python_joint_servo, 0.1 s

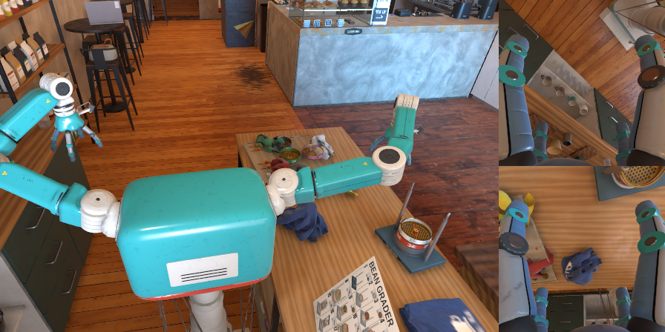R joints 110 121 -99 68 -83 107 19, 216 -749 369, 0 0 -100, -63 78 0, 126, tips 0 -73 124, 73 0 123, 0 73 123, -73 0 123. L joints 103 92 -61 108 -57 115 -42, 333 374 462, 0 0 -100, 0 -100 0, 126, tips 0 73 123, 73 0 123, 0 -73 123, -73 0 123. Torso joints 538. Base. Camera -702 5 1073, 79 -17 -59, -20 -98 2
right.servo_j([1.916, 2.108, -1.730, 1.185, -1.455, 1.865, 0.325])
right.gripper.move(0.126)
right.move_thumb(0.000, -0.073, 0.124)
right.move_index(0.073, 0.000, 0.123)
right.move_middle(0.000, 0.073, 0.123)
right.move_ring(-0.073, 0.000, 0.123)
left.servo_j([1.790, 1.608, -1.072, 1.885, -0.999, 2.000, -0.739])
left.gripper.move(0.126)
left.move_thumb(0.000, 0.073, 0.123)
left.move_index(0.073, 0.000, 0.123)
left.move_middle(0.000, -0.073, 0.123)
left.move_ring(-0.073, 0.000, 0.123)
torso.move(0.538)
base.move(0.000, 0.000, 0.000)

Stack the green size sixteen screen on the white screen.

right.servo_j([1.911, 2.011, -1.693, 1.191, -1.417, 1.891, 0.392])
right.move_thumb(0.000, -0.073, 0.123)
right.move_middle(0.000, 0.072, 0.123)
